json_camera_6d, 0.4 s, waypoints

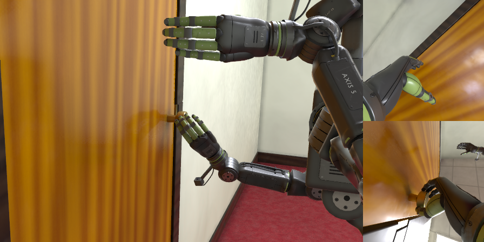R 3 7 1575, -58 -78 24, -26 -10 -96, 50, tips 15 18 124, 21 83 125, 4 83 125, -12 74 122, -28 60 109. L 15 -165 874, -83 -12 55, 56 -12 82, 96, tips 15 12 123, 21 -106 124, 4 -106 125, -13 -107 122, -28 -104 102. Camera 1357, 3 -97 -24
{"right": {"position": [0.003, 0.007, 1.575], "rotation": [-0.772, 0.620, 0.142, -0.259, -0.103, -0.960], "gripper": 0.050, "thumb": [0.015, 0.018, 0.124], "index": [0.021, 0.083, 0.125], "middle": [0.004, 0.083, 0.125], "ring": [-0.012, 0.074, 0.122], "little": [-0.028, 0.060, 0.109]}, "left": {"position": [0.015, -0.165, 0.874], "rotation": [0.036, -0.986, -0.164, 0.559, -0.116, 0.821], "gripper": 0.096, "thumb": [0.015, 0.012, 0.123], "index": [0.021, -0.106, 0.124], "middle": [0.004, -0.106, 0.125], "ring": [-0.013, -0.107, 0.122], "little": [-0.028, -0.104, 0.102]}}

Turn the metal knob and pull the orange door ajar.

{"right": {"position": [0.003, 0.007, 1.575], "rotation": [-0.772, 0.620, 0.142, -0.260, -0.103, -0.960], "gripper": 0.031, "thumb": [0.018, 0.051, 0.115], "index": [0.020, 0.065, 0.123], "middle": [0.004, 0.073, 0.123], "ring": [-0.012, 0.077, 0.122], "little": [-0.028, 0.079, 0.109]}, "left": {"position": [0.015, -0.165, 0.874], "rotation": [0.036, -0.986, -0.163, 0.558, -0.116, 0.821], "gripper": 0.096, "thumb": [0.015, 0.012, 0.123], "index": [0.021, -0.106, 0.124], "middle": [0.004, -0.106, 0.125], "ring": [-0.013, -0.107, 0.122], "little": [-0.028, -0.104, 0.102]}}
